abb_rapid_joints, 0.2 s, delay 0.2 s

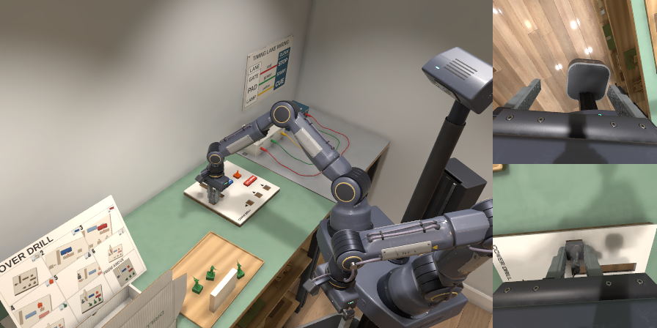R joints 57 46 15 75 -33 49 -58, 400 -588 50, 0 0 -100, 50 -87 0, 27. L joints -15 13 0 102 -20 71 23, 408 178 321, 0 0 -100, 0 -100 0, 110. Torso joints 579. Base. Camera 941 639 1236, -39 -70 -60, -90 42 10
T_ROB_R: MoveAbsJ [57.4,46.2,15.4,75.0,-33.1,49.0,-58.1], vmax, fine, tool0;
T_ROB_R: g_MoveTo 27.0;
T_ROB_L: MoveAbsJ [-15.3,13.2,0.0,102.3,-20.4,71.1,23.0], vmax, fine, tool0;
T_ROB_L: g_MoveTo 110.0;
Set_torso [578.6];
Set_base [0.0,0.0,0.0];

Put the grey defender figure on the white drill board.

T_ROB_R: MoveAbsJ [58.3,47.9,16.5,74.7,-35.1,48.1,-57.0], vmax, fine, tool0;
T_ROB_R: g_MoveTo 0.0;
Set_base [0.1,0.0,0.0];
